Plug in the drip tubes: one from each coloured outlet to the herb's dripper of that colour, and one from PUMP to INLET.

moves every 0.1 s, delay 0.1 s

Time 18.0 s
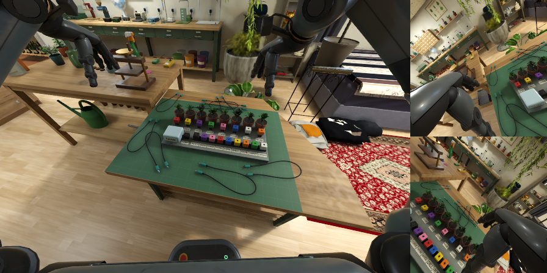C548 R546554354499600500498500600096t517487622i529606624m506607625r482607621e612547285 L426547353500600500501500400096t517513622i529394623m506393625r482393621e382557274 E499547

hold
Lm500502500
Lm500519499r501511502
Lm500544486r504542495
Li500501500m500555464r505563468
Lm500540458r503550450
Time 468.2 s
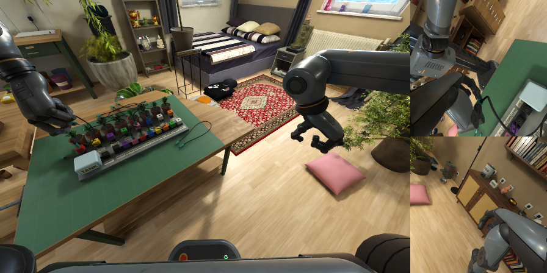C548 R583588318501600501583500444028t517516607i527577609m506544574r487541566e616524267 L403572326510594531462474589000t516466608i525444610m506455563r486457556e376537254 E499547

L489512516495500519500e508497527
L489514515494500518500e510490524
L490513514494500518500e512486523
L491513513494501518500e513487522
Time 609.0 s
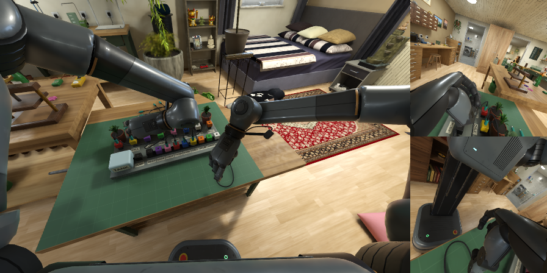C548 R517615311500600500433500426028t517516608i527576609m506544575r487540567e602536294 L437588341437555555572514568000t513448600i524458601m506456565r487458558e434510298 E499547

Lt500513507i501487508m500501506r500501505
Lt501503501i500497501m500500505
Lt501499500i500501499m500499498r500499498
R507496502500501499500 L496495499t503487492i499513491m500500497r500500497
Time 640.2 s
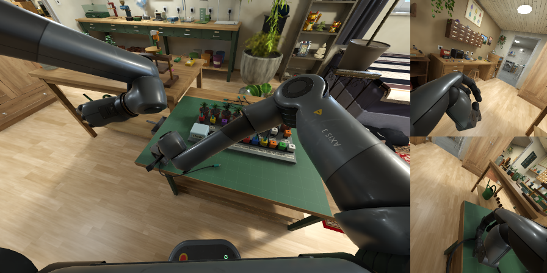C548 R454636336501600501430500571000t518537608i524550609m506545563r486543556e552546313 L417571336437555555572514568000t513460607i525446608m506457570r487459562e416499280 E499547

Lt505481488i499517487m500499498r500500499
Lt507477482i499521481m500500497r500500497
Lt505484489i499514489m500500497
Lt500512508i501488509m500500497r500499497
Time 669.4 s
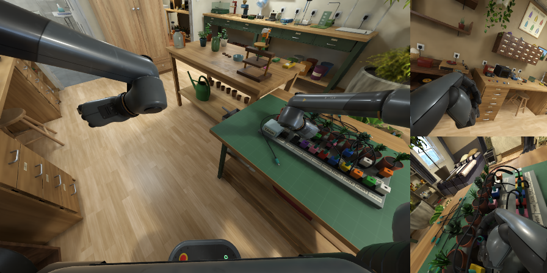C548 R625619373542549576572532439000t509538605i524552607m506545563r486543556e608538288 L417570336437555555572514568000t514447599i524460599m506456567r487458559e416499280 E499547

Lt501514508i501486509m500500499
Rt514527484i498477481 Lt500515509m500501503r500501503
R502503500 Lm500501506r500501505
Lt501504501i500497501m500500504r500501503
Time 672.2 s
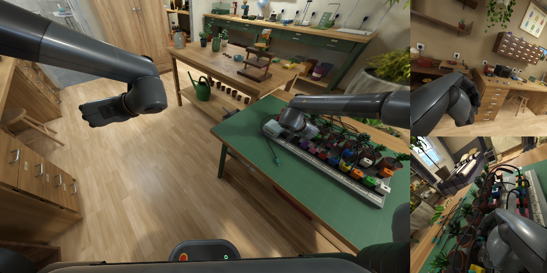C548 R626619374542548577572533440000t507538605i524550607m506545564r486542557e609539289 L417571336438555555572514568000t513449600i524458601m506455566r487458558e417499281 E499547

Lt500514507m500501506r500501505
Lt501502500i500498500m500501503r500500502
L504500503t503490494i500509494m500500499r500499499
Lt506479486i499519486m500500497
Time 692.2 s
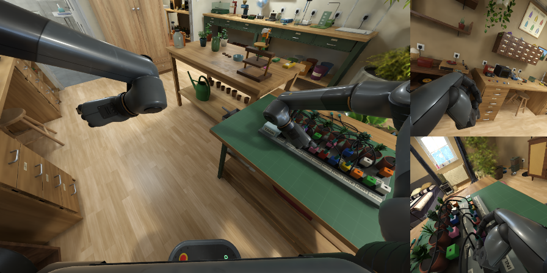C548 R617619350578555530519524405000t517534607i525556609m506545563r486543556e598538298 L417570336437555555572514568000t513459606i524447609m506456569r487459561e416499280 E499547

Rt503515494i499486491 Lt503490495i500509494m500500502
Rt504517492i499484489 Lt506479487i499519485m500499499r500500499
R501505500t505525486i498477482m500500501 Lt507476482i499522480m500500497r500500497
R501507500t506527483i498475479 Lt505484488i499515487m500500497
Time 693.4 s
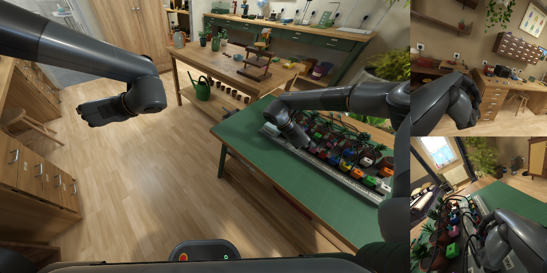C548 R617619350578555530519524405000t514535606i525555609m506545563r486543556e598538298 L417570336437555555572514568000t513451601i524456603m506456569r487459561e416499280 E499547

R500509497 Lt501508505i500493506m500500497
R501511497 Lt500514508i501486510m500500499r500499499
R501513497 Lm500501503r500500503
R501513497t508528483i498475478 Li501490505m500501506r500501505
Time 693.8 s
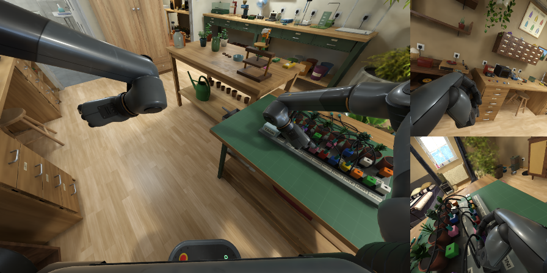C548 R617621350578555530519525405000t514535606i525555609m506545563r486543556e598539298 L417570336438555555572514568000t512456605i524450607m506456567r487459560e416499280 E499547

R500512497 Lt501500500i500500499m500500501r500500501
Lt502491495i499508495m500500498r500499498
Lt505481488i499518487
Lt507477483i499521482m500500497r500500497
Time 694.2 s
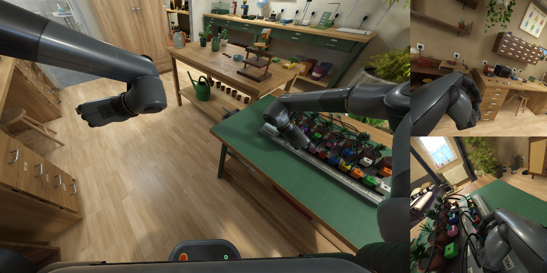C548 R617621350578554531519525405000t514535606i525555609m506545563r486543556e598539299 L417570336438555555572514568000t513455604i524452605m506456568r487458560e416499281 E499547

Lt506483489i499515488m500500497r500499497
Lt501512507i501488508m500500497
Rt507525486i498478482 Lt500514508i501485510m500500502r500501502
R500507498499500500500t503511495i499489493 Lm500500505r500502505
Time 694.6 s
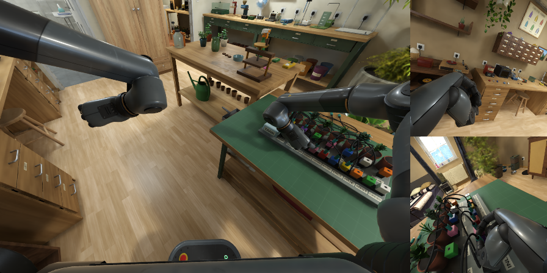C548 R617621350578554531519525405000t514535606i525555609m506545563r486543556e598539298 L417570336438555555572514568000t513452603i524454605m506456565r487458558e416499281 E499547

R500501499t500499500i500499500 Lt500508504i500492504m500500507r500502506
R500500500t500499500i500501500 Lt501502501i500499500m500500499r500499500
R500500500500500500500t500498500i500502500 Lt502491495i499509494m500500498r500499499
R499500500t500498500i500502500 Lt505481487i499518486r500499498
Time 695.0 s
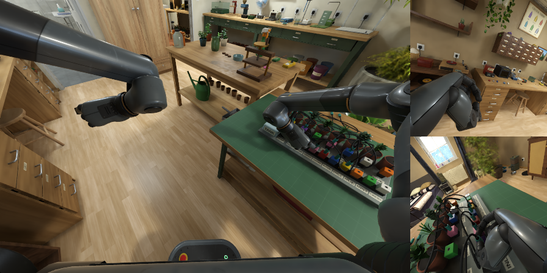C548 R616620350578555530519525405001t514533606i525557610m506545563r486543556e598538298 L417570336437555555572514568000t514458606i524449607m506456568r487458561e415499280 E499547

R498499499t500496500i500504500 Lt506477483i498521482m500500497r500500497
R494496497t500496500i500504499 Lt505484490i499514489
R490493496t501498500i500504499m500499503r500499502 Lt501512508i501488509m500500497r500499497
R486488495t502501501m500498507r500499505 Lt500514508i501485510m500501501r500500501
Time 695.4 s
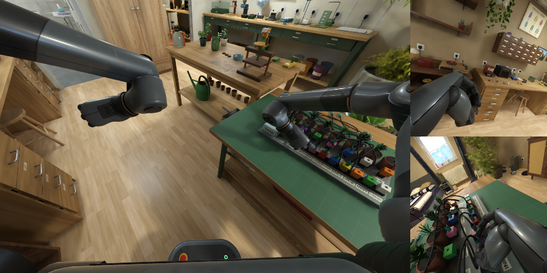C548 R614619349578555530519525405007t514529606i525561609m506545564r486543557e598537297 L417570336437555555572514568000t513448600i524458601m506456566r487458558e415499280 E499547

R484482493t502502501i500501500m500498507r500499505 Lm500501505r500501505
R488486495t502501501m500500507r500499505 Lt501509504i501492504m500500507r500502506
R496494498500500499500m500501505r500499505 Lt501502501i500499501m500500501r500500501
Rr500499505 Lt502491496i499509495m500500499
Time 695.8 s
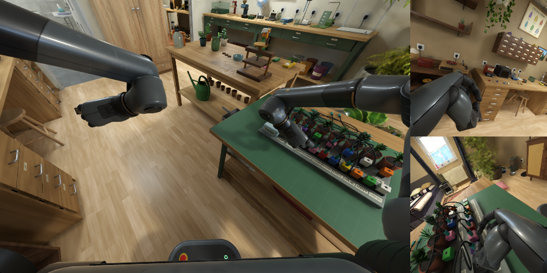C548 R609614347578555531520525405006t517531608i525562609m506544573r487541563e598534296 L417570336437555555572514568000t514460607i525446608m506456571r487459563e416499280 E499547

Rm500500502 Lt505480487i499519486m500500498
Lt507475481i499522480m500500497r500499498
Lt506481487i499516486m500500497r500500497
R498496499500499500500 Lt501512507i501488509m500500497r500499497
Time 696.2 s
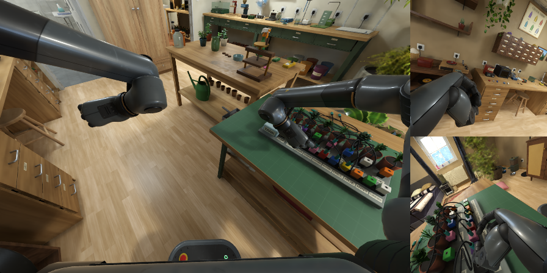C548 R609614347578554531520525405006t517531608i525562609m506544575r487540567e598534296 L417570336437555555572514568000t513447599i523461599m506456567r487458560e415499280 E499547

R494486498500495500500e501487495 Lt500514508i501485510m500500501r500501501
R490474497500490500500 Li501487508m500500504r500501505
R485464495500487500500 Lm500500506r500501506
R483458493500485500500 Lt501500500i500500499m500500499r500499499
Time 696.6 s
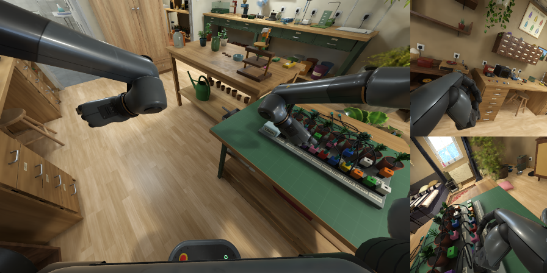C548 R605604346573554541532525409006t517531608i525562609m506544575r487540567e600527292 L417571336437555555572514568000t513460606i525447609m506456570r487459563e415499280 E499547

R482457494500484500500 Lt502490495i499510494r500500497
R482457495500484500500 Lt505480487i499519486r500500497
R482458495500484500500 Lt507477483i499521482m500500497r500499497
R482459494500484499500 Lt506484489i499514488m500500497r500499497
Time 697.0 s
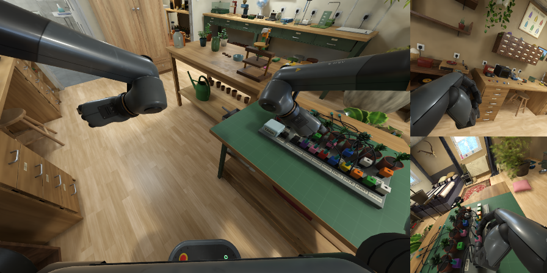C548 R596585344561555557553525419006t517531608i525562609m506544575r487540567e604517281 L417571336437555555572514568000t513448600i524459600m506456567r487459559e415499280 E499547

R482460494500484499500e507484476 Lt500513507i501487509r500499498
R482461494500484500500e507486476 Lt500514508m500501503r500501503
R482462495500484500500 Li501487508m500501506r500502506
R482463495500484500500 Lt501507503i501494503m500500507r500501506
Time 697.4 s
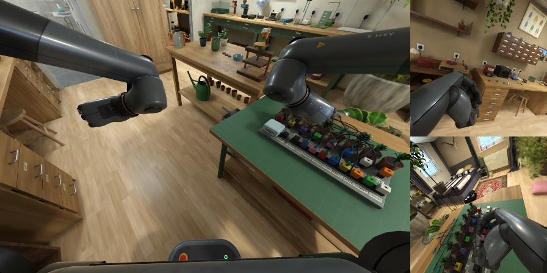C548 R588567342545555571572525435006t517531608i525562609m506544575r487540567e607512271 L417570336437555555572514568000t513457605i524449608m506457568r487459561e416499280 E499547

R483464495500484500500 Lt501502501m500499500r500499500
R484467495501484499500 Lt502491496i499509495r500499498
R486472496501487499500 Lt505481488i499518486
R490481497500491500500 Lt506477483i498521482m500500497r500500497
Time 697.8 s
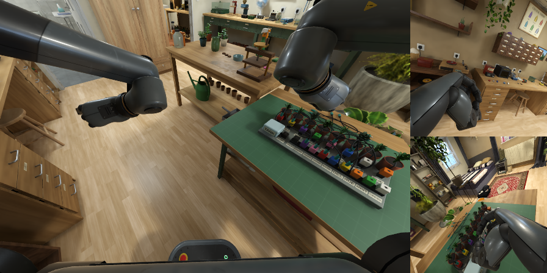C548 R580553340528554580585525453006t517531608i525562609m506544575r487540567e611511263 L417570336437555555572514568000t513455604i524452606m506456569r487458561e415499280 E499547

R495491499 Lt505484489i499514488m500500497
Lt501512508i501488509m500500497r500499497
Li501486510m500501501r500500501
Lt500512507i501488508m500501505r500501504
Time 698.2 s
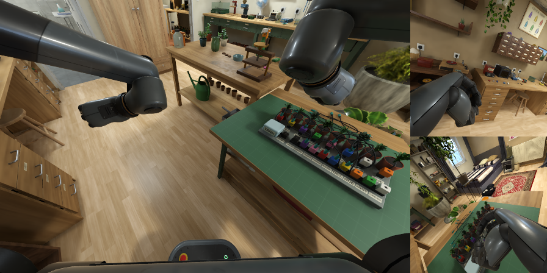C548 R578551340525554580586525456006t517531608i525562609m506544575r487540567e611511261 L417571336437555555572514568000t513450602i524456604m506455566r487458558e415499280 E499547

Lt500510504i501491504m500501507r500502506
Lt501506502i501495502r500501505 B505500495
Lt502494497i499506496m500500501r500500502 B516500484
Lt505482488i499517487m500499498r500499499 B531499470
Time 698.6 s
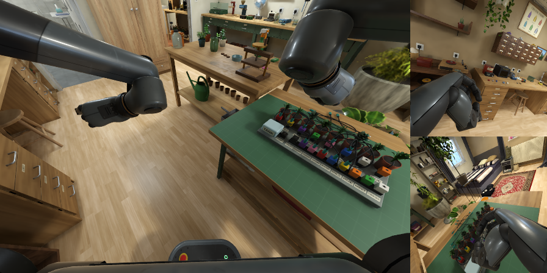C548 R578550340525554580586525456006t517531608i525562609m506544575r487540567e611511263 L417570336438555555572514568000t513460607i524447609m506457572r487460564e415499279 E499547

R503503504 L503502505t507475481i499522480m500500497r500500497 B544499464
Lt506480485i499518484m500500497r500500497 B553499459
Lt501511507i501489508m500500497r500500497 B556499453
Lt500513508r500499498 B555499450
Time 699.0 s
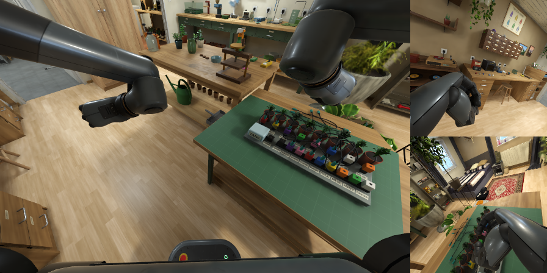C548 R579551340525554580586525456006t517531608i525562609m506544575r487540567e612511261 L417571336438555555572514568000t513449600i524459601m506455569r487459561e416499280 E499547

Lm500501502r500500502 B548499455
Lt500509504i501491504m500500505r500501504 B538500464
Lt501499499i500501499m500500499r500500499 B524501479
L498498496t504485491i499514490m500500498r500499498 B509501494
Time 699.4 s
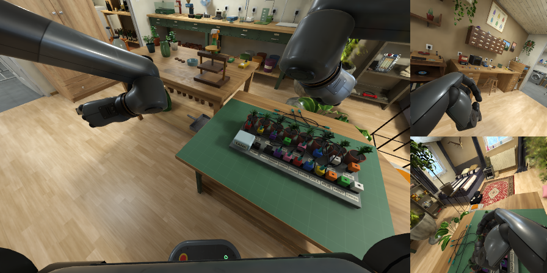C548 R579551340525555580586525456006t517531608i525562609m506544575r487540567e611511260 L417571336437555555572515568000t513459606i524447608m506456571r487459563e415499279 E499547

R497497496 Lt507476482i499522481m500500497r500500497
Lt506479485i499518484m500500497r500499497
Lt501509506i501491506
Lt500514508i501486510m500500499r500499500
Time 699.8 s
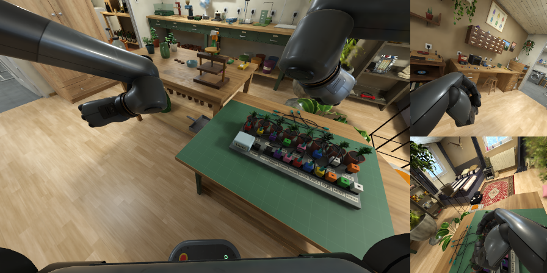C548 R578550340525554580586525456006t517531608i525562609m506544575r487540567e612511262 L417570336437555555572514568000t513448600i524459601m506456566r487458558e416499281 E499547

Li501487508m500501504r500501504
Li501492504m500500506r500502506
Lt502499499i500501499m500500499r500500499
Lt504485491i499514490m500500498r500499498
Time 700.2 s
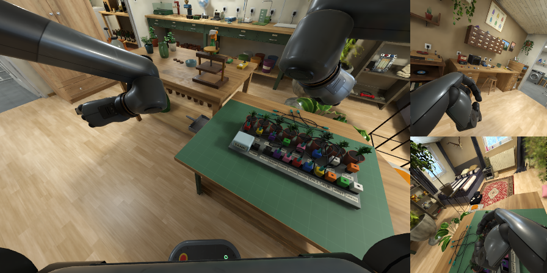C548 R578551340525554580586525456006t517531608i525562609m506544575r487540567e612511262 L417570336437555555572514568000t514460606i524447608m506456570r487459562e416499280 E499547

Lt506476483i498522482m500500497r500500497
R502502502499500500500t500499500i500501500 Lm500500497r500499497 B500500500
R510508505496499501500 Lt502500501i500499501
R519515509492499503500 Lt500514508i501485510m500500499r500499500
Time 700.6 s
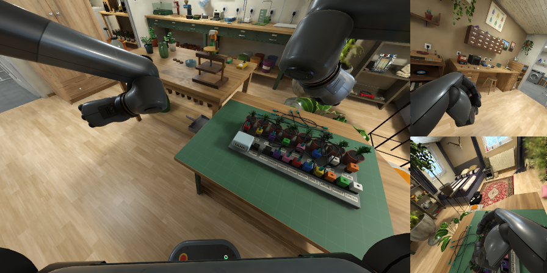C548 R580552341524556579586525456007t517530608i525563609m506544575r487540567e612512261 L417571336437555555572514568000t513448599i524460600m506456566r487458558e416499280 E499547

R528522514488498504500 Lm500501504r500501504
R533526518485498504500 Lt500512506i501489506m500500506r500502506
R534528518485498504500 Lt501502501i500498500m500500501r500500501
R534529518485498504500 Lt502493497i499507496m500499498r500499498
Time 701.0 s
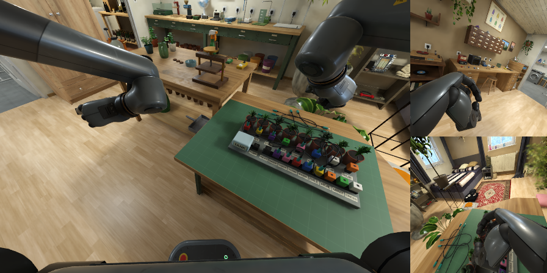C548 R593564348518573566586520454007t517530608i525563609m506544575r487540567e615517260 L417570336437555555572514568000t513460606i525447608m506456570r487459562e415499280 E499547

R533529518485498504500 Lt505482489i499517488
R532529518485498504500 Lt507476482i498521481m500500498r500500498
R533530518485498504500e496501513 Lt506483488i499515487m500500497r500499497
R532531518486497504500e494501517 Lt501512507i501488508
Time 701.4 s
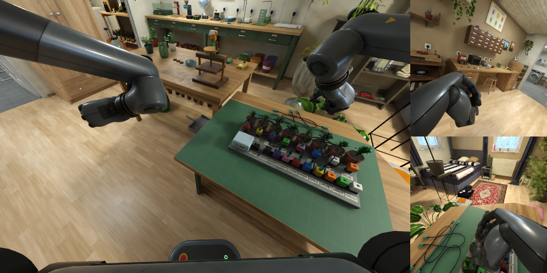C548 R608578355512587548587515452007t517530608i525563609m506544575r487540567e615519265 L417571336437555555572514568000t513447599i524460598m506455566r487458558e415499280 E499547

R532531517487497503500 Lt500514509m500501501r500501501
R532533517486498503500 Lt500513507m500501505r500502505
R531534517486498503500 Lt501504502i500496502m500501506r500502506
R530534517487498503500 Lt501502501i500498501m500499499r500499499
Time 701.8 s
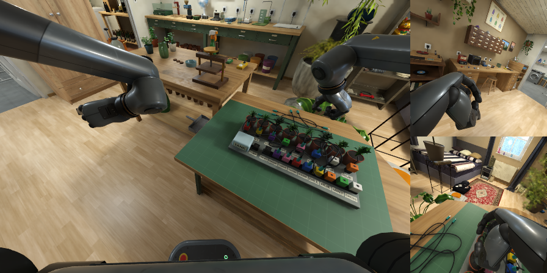C548 R622592362506596528588509453007t517530608i525563609m506544575r487540567e611522276 L417571336437555555572514568000t513459606i524448608m506457570r487459562e415499280 E499547

R529534516488498502500 Lt503488493i499510493m500499498r500499498
R528536516488498502500 Lt505480486i499518485
R526539515488498502500 Lt506479484i499519483m500500497r500499497
R523539514490499502500 Lt505488491i499511491
